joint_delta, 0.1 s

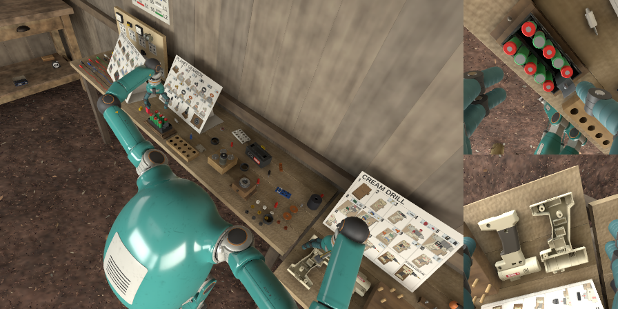R joints 119 138 -60 120 123 -112 -56, 257 -466 223, 0 0 -100, 27 96 0, 126, tips 0 -75 146, 12 74 147, -12 74 147. L joints 99 118 -67 80 -72 99 -56, 390 621 154, -1 -1 -100, 70 -72 0, 71, tips 0 44 146, 12 -44 147, -12 -43 147. Torso joints 356. Base. Camera -263 -408 1075, 55 41 -73, 68 -72 11

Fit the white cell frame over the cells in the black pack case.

Rt500500500 L507488524544504511437501t500501500i500500500m500499500
